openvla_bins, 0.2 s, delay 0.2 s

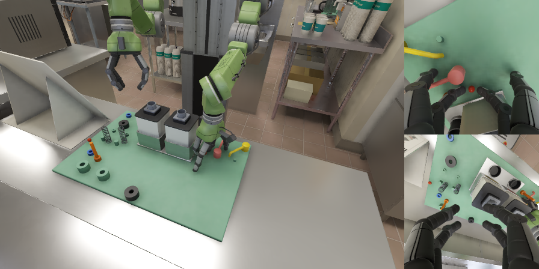R -223 -156 636, 1 91 41, 99 -7 14, 43, tips 18 -29 146, 18 30 147, -18 29 147, -18 -29 147. L 23 67 707, -5 76 65, -72 43 -55, 126, tips 18 79 145, 18 -71 147, -18 -18 147, -18 18 147. Base. Camera 1353, 4 -76 -64

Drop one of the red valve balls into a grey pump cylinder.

128 128 128 128 128 128 86 128 128 128 128 128 128 128 128 128 128 128 128 128 128 129 128 128 128 255 128 128 128 128 127 128 128 131 129 128 126 129 128 128 128
